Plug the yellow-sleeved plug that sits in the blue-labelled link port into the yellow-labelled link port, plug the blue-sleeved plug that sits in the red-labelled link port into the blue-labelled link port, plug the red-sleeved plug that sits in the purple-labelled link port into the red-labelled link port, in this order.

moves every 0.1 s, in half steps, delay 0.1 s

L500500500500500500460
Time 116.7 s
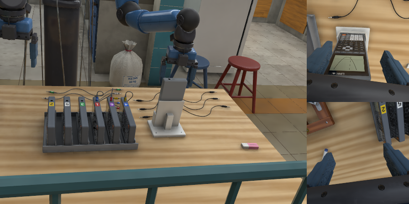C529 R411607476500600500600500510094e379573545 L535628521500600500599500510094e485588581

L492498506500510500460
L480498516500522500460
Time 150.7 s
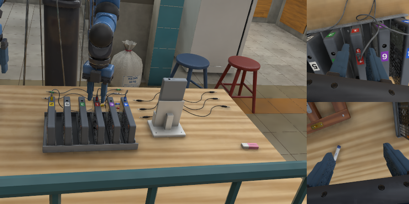C529 R392612471500600500600500510094e371575544 L468646506500600500599500489035e463592586

L500470500
L500450500
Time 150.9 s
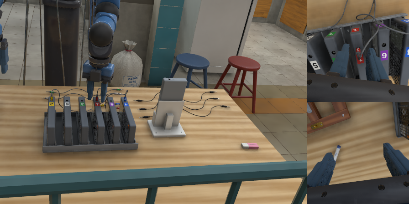C529 R392612470500600500600500510094e371575544 L468645506500600500599500489035e463592586

L500436500
L500434500
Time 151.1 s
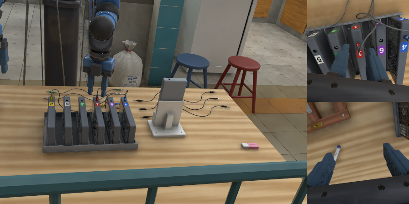C529 R392612470500600500600500510094e371575544 L468638506500600499599500489035e463592585

L500444500
L500454500
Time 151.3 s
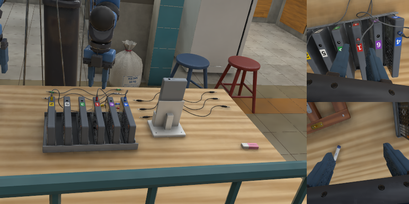C529 R392612471500600500600500510094e371575544 L468631506500600499599500489035e463592584

L500468500
L500480500
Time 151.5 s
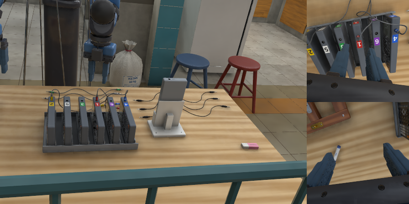C529 R392612470500600500600500510094e371575544 L468626506500600499599500489035e463591583

L500490500
hold
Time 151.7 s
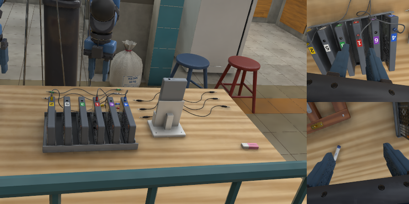C529 R392612470500600500600500510094e371575544 L468625506500600500599500489035e463591582

hold
hold
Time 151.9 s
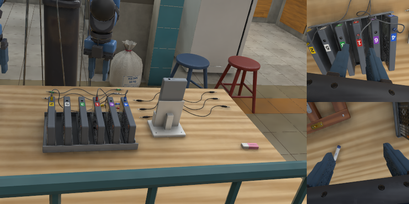C529 R392612470500600500600500510094e371575544 L468625506500600500599500489035e463591582

hold
hold
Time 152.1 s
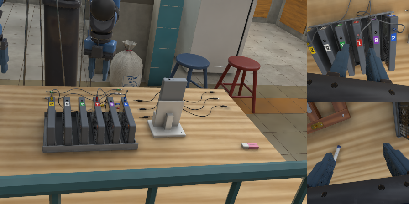C529 R392612470500600500600500510094e371575544 L468625506500600500599500489035e463591582

hold
hold
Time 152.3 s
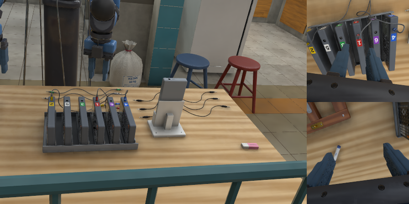C529 R392612470500600500600500510094e371575544 L468625506500600500599500489035e463591582

hold
hold
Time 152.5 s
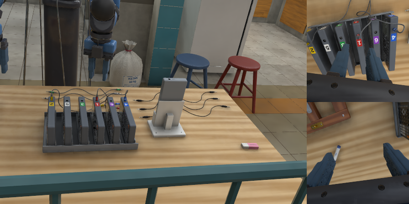C529 R392612470500600500600500510094e371575544 L468625506500600500599500489035e463591582

done
